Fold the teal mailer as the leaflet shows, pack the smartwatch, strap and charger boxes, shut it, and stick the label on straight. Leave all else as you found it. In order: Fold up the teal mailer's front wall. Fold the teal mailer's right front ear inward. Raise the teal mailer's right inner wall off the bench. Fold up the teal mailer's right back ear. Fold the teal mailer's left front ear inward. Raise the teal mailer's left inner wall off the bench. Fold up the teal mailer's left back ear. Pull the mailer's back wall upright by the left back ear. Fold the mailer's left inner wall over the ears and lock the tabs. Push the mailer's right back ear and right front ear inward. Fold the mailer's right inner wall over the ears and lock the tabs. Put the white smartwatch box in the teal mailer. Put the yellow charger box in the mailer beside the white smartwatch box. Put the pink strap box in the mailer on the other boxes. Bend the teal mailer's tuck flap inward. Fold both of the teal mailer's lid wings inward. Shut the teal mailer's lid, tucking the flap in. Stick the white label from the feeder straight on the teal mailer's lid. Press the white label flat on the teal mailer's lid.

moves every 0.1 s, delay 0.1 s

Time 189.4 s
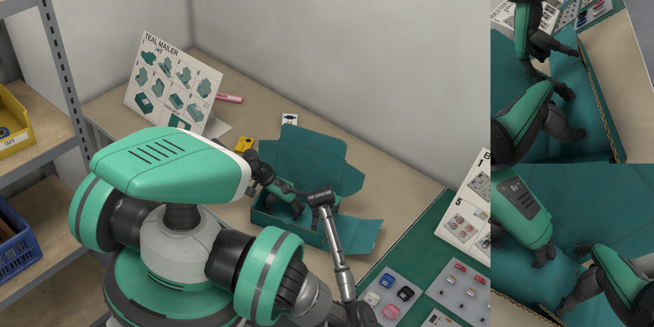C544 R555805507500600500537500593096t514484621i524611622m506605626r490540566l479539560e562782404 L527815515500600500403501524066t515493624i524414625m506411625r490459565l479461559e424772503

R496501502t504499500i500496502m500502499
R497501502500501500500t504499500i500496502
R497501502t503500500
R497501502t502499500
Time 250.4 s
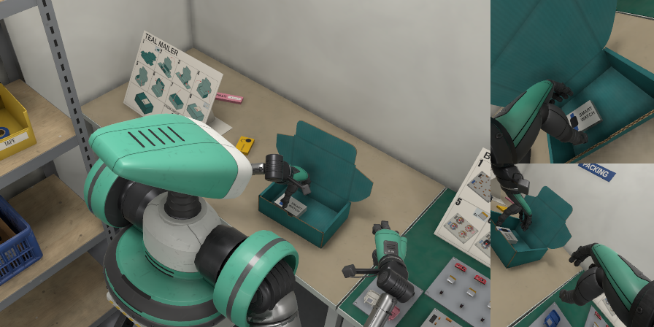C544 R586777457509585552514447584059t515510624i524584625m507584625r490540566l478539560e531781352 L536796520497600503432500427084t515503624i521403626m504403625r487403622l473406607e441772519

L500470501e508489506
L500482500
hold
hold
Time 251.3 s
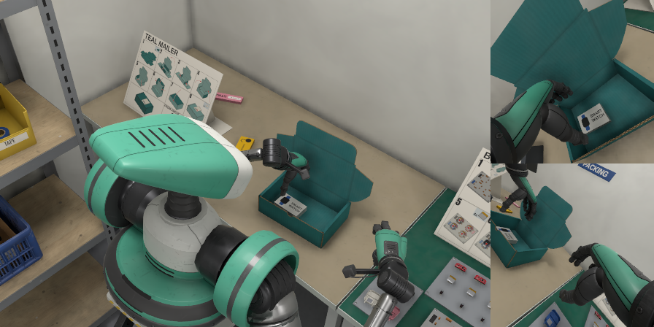C544 R586777457509585552514447584059t515510624i524584625m507584625r490540566l478539560e531781352 L533787524498600502433500426095t515508624i521398625m504398625r487398622l474404606e437770522

L458497535499494499500r500496500l499494497
L457497536499494500500l499496498
L457497536499494500500e455491507
L457497537499494500500
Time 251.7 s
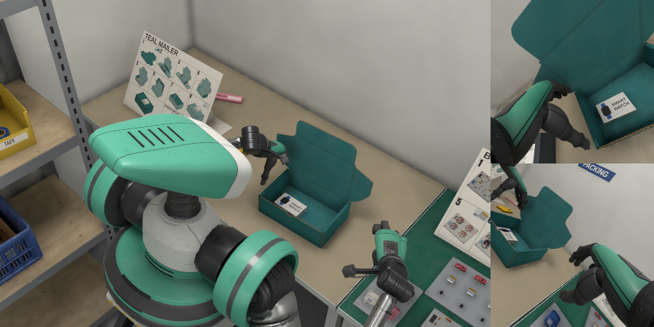C544 R586777457509585552514447584059t515510624i524584625m507584625r490540566l478539560e531781352 L516786538499600501439500421096t515512623i521394624m504394625r487393622l472396603e420768525

L459497538499494499500
L464499539500494499500
L475501544500493500500
L485503549500492500500
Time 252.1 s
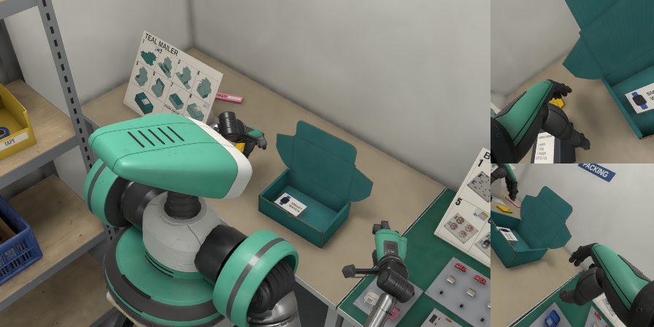C544 R586777457509585552514447584059t515510624i524584625m507584625r490540566l478539560e531781352 L501785553500600500446501416096t515512623i521394624m504394625r487393622l472396602e406764525

L493504554500491500500
L497505555500491500500
L499505556500491500500
L498506555501491500500
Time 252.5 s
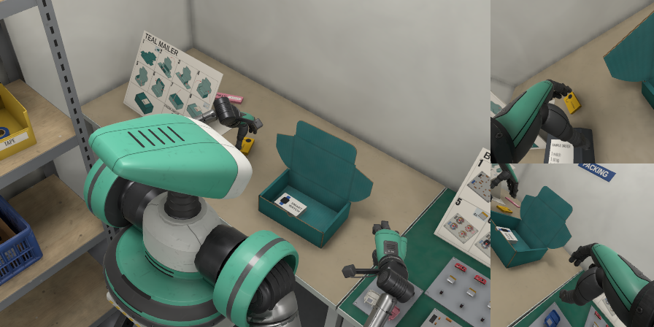C544 R586777457509585552514447584059t515510624i524584625m507584625r490540566l478539560e531781352 L498787574500600499456499410096t515512623i521394624m504394625r487393622l472396602e410762527

L498508551501492500500
L499512543501493500500
L500520529501495500500
L500527515502497500500
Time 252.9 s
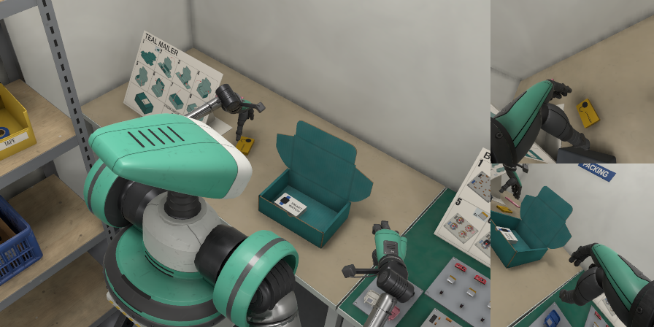C544 R586777457509585552514447584059t515510624i524584625m507584625r490540566l478539560e531781352 L497792593500600499466499406096t515512623i521394624m504394625r487393622l472396602e417761529

L501526505e499505497
L500519501
L500509500
hold
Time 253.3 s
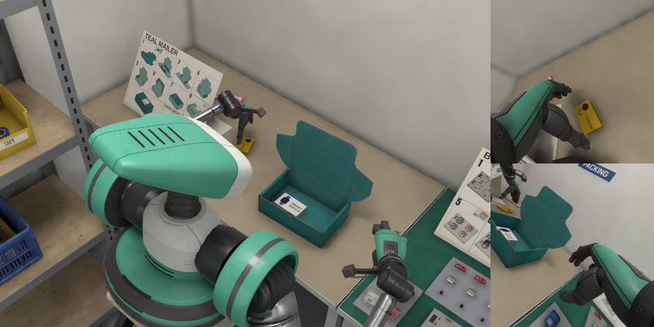C544 R586777457509585552514447584059t515510624i524584625m507584625r490540566l478539560e531781352 L497801596500600500468500405096t515512623i521394624m504394625r487393622l472396602e417763528

hold
L500500500
hold
L500502500
L502506499
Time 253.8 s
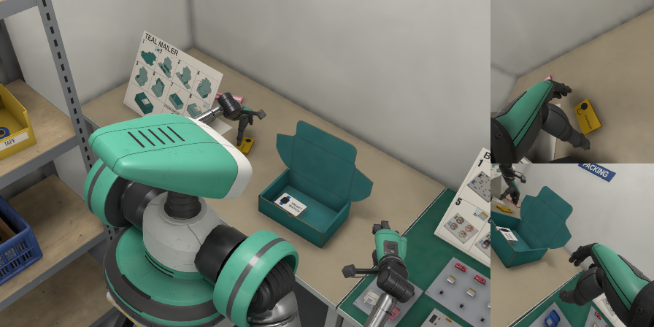C544 R586777457509585552514447584059t515510624i524584625m507584625r490540566l478539560e531781352 L497801596500600500468500405096t515512623i521394624m504394625r487393622l472396602e417763528

L504513498
L505519498500501500500
L505522498
L504522498
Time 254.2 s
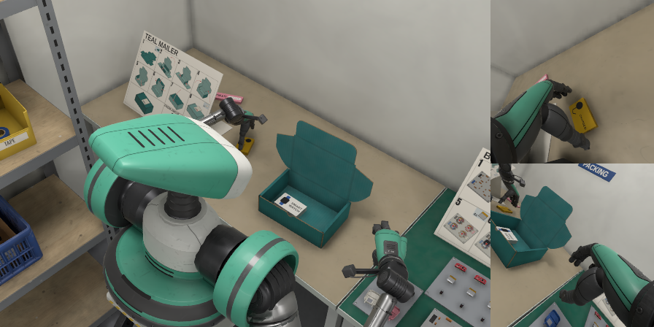C544 R586777457509585552514447584059t515510624i524584625m507584625r490540566l478539560e531781352 L499808595500600500467500406096t515512623i521394624m504394625r487393622l472396602e418765527

L502519499
L500515500
L500511500
L500508500
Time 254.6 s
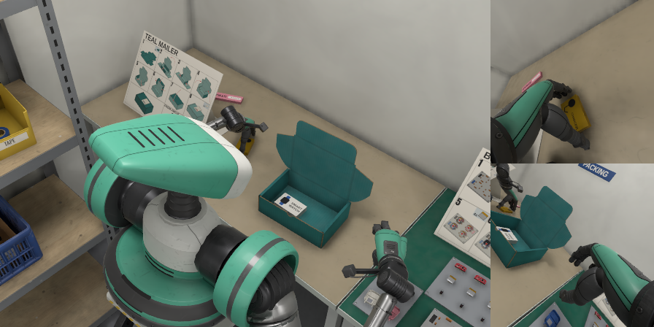C544 R586777457509585552514447584059t515510624i524584625m507584625r490540566l478539560e531781352 L499815595500600500467500406096t515512623i521394624m504394625r487393622l472396602e419767525

L501505500
hold
hold
hold
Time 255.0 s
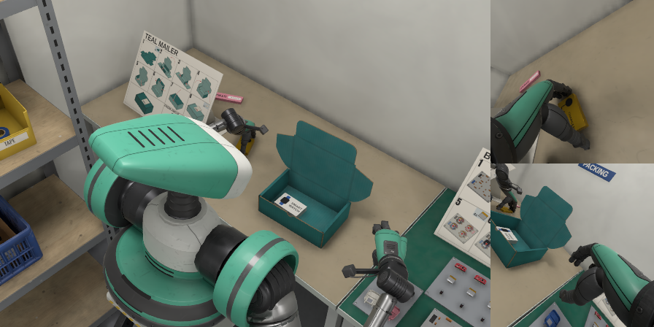C544 R586777457509585552514447584059t515510624i524584625m507584625r490540566l478539560e531781352 L500816595500600500467500406096t515512623i521394624m504394625r487393622l472396602e420768525

Lt500490501i500505501m500506500r500506500l500504502
Lt500484501i500511501m500512500r500512500l500508504
Lt500485501i500514501m500513500r500511500l500507504
Lt500494500i500511500m500511500r500511500l500505502
Lt500497500i500505500m500505500r500504500l501506503
